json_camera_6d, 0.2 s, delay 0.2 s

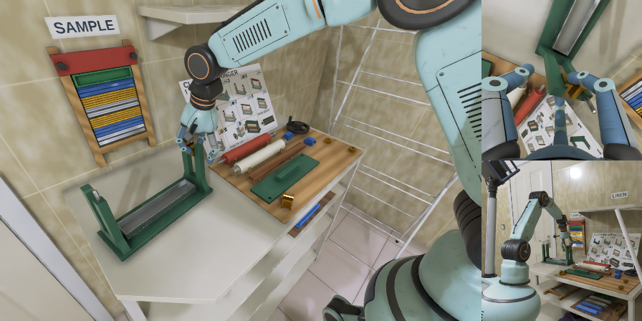R -126 -36 641, -24 66 71, -74 -60 31, 50, tips 0 -56 147, 20 7 145, -20 8 146. Base. Camera 524, 3 -80 -60
{"arm": {"position": [-0.126, -0.036, 0.641], "rotation": [-0.630, 0.448, -0.635, -0.739, -0.598, 0.311], "gripper": 0.050, "thumb": [0.000, -0.056, 0.147], "index": [0.020, 0.007, 0.145], "middle": [-0.020, 0.008, 0.146]}, "base": [0.000, 0.000, 0.000]}

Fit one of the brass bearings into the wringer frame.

{"arm": {"position": [-0.125, -0.013, 0.660], "rotation": [-0.629, 0.449, -0.635, -0.650, -0.752, 0.113], "gripper": 0.035, "thumb": [0.000, -0.056, 0.147], "index": [0.002, 0.004, 0.138], "middle": [-0.003, 0.005, 0.138]}, "base": [0.000, 0.000, 0.000]}
